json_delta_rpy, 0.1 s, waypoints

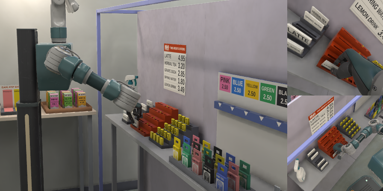R 425 127 45, 10 3 -99, 98 19 10, 0, tips 15 36 125, 16 56 126, 7 45 63, -10 43 56, -22 42 51. Base. Camera 218 -1996 519, 12 98 -16, 99 -12 0

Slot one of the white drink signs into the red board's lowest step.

{"arm": {"position": {"x": -0.9, "y": 0.7, "z": -6.2}, "rotation": {"roll": 0.1, "pitch": -0.2, "yaw": 0.2}, "thumb": {"thumb_x": 1.0, "thumb_y": 10.3, "thumb_z": -3.0}, "index": {"index_x": 1.6, "index_y": -9.3, "index_z": -3.4}, "middle": {"middle_x": 0.0, "middle_y": -0.6, "middle_z": 0.1}, "ring": {"ring_x": -0.3, "ring_y": -0.5, "ring_z": 0.1}, "little": {"little_x": 0.7, "little_y": -0.9, "little_z": 0.6}}, "base": {"forward": 0.0, "left": -0.3, "turn_left": 0.0}}
